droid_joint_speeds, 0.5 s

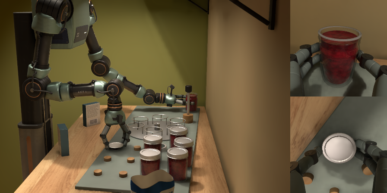R joints -21 -3 116 -3 -95 -40, 302 -226 35, -1 0 -100, 78 63 -1, 60, tips 0 -39 146, 12 38 147, -12 38 147. L joints 9 14 51 3 23 101, 634 387 67, 99 8 -13, 9 -100 0, 61, tips 0 39 145, 12 -39 147, -12 -40 147. Torso joints 932. Base. Camera 541 -1708 587, -8 97 -23, 100 8 -1

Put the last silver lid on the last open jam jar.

[0.11, 0.03, 0.10, 0.04, -0.19, -0.40, 0.64, 0.000, 0.000, 0.000, 0.000, 0.000, 0.000, 0.000, 0.000, 0.000, -0.20, 0.05, 0.44, -0.17, -0.20, 0.21, 0.63, 0.000, 0.000, 0.000, 0.000, 0.000, 0.000, 0.000, 0.000, 0.000, 0.000, 0.000, 0.000, 0.000]
